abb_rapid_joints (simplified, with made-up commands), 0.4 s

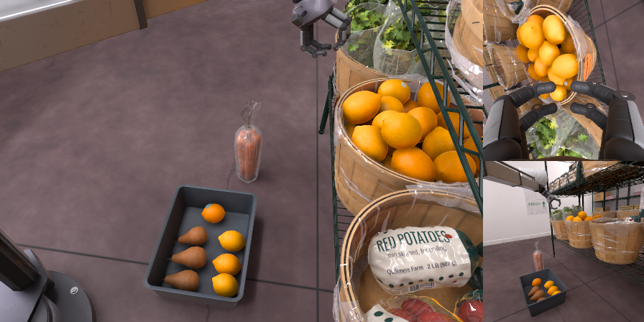R joints -84 253 253 -38 -75 -107, 314 1025 764, 63 18 -76, -73 -21 -65, 19, tips 18 -17 131, 18 17 131, -18 17 131, -18 -17 131. Torso joints 620. Camera 702 302 1203, -48 48 -74, 71 71 0
MoveAbsJ [-83.6,253.0,253.0,-38.4,-75.4,-107.5], v10, fine, tool0;
g_MoveTo 18.8;
Set_thumb [18.4,-17.4,130.8];
Set_index [18.4,17.5,130.7];
Set_middle [-18.4,17.5,130.7];
Set_ring [-18.4,-17.5,130.6];
Set_torso [620.3];

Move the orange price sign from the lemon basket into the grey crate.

g_MoveTo 19.0;
Set_thumb [18.4,-18.0,130.8];
Set_index [18.4,18.4,130.7];
Set_middle [-18.4,18.4,130.7];
Set_ring [-18.4,-18.4,130.7];
Set_torso [573.1];
